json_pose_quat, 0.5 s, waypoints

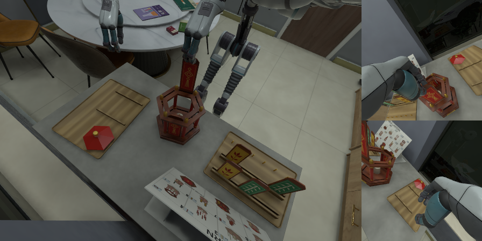R 565 -360 252, 0 0 -100, 91 41 0, 38, tips 22 29 153, 34 87 155, 9 88 155. L 532 -5 348, 6 3 -100, -97 -24 -7, 0, tips 22 -47 153, 34 -67 154, 11 -65 154. Base. Camera 970 216 704, -48 -24 -85, -57 81 9
{"right": {"position": [0.565, -0.360, 0.252], "rotation": [0.001, -0.542, -0.840, 0.000], "gripper": 0.038, "thumb": [0.022, 0.029, 0.153], "index": [0.034, 0.087, 0.155], "middle": [0.009, 0.088, 0.155]}, "left": {"position": [0.532, -0.005, 0.348], "rotation": [0.030, -0.787, 0.616, -0.017], "gripper": 0.000, "thumb": [0.022, -0.047, 0.153], "index": [0.034, -0.067, 0.154], "middle": [0.011, -0.065, 0.154]}, "base": [0.000, 0.000, 0.000]}

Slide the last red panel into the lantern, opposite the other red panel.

{"right": {"index": [0.033, 0.086, 0.154]}, "left": {"position": [0.532, -0.005, 0.350], "thumb": [0.023, -0.071, 0.143], "index": [0.032, -0.060, 0.151], "middle": [0.007, -0.048, 0.144]}}
